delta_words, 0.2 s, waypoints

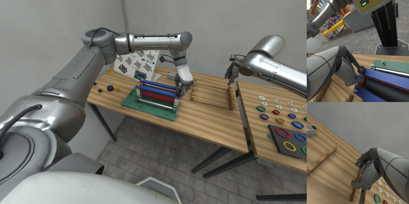R 431 360 507, 0 100 0, 35 0 94, 50, tips 13 18 134, 25 84 135, 6 84 135, -11 84 131. L 148 400 439, 1 100 -1, -40 1 92, 13, tips 15 -29 133, 17 -68 135, 7 -49 67, -11 -46 60. Base. Camera 541, 0 73 68, 100 0 0

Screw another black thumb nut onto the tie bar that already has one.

R right 0 close 1t500499500i500500500m500500500r500500500 L right 0 tipaway 0 open 10t499508500i500490500m500501505r500502505 B500500500
